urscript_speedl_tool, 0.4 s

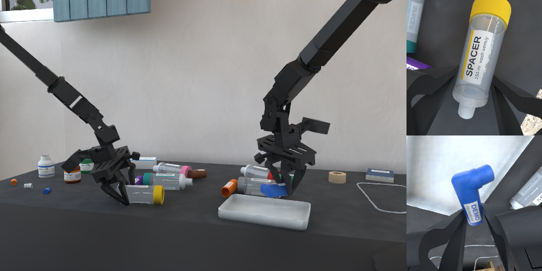R 186 204 707, 19 96 21, -41 -12 90, 21. L -178 243 767, 32 93 15, -8 19 -98, 47. Camera 1060, 0 12 99, 100 -1 0

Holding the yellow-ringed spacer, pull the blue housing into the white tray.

speedl(in_tool([0.002, 0.000, 0.008, -0.02, 0.01, -0.01]), a=5) # right
rq_move(211) # right
speedl(in_tool([-0.001, -0.018, -0.002, 0.03, 0.02, -0.03]), a=5) # left
rq_move(0) # left
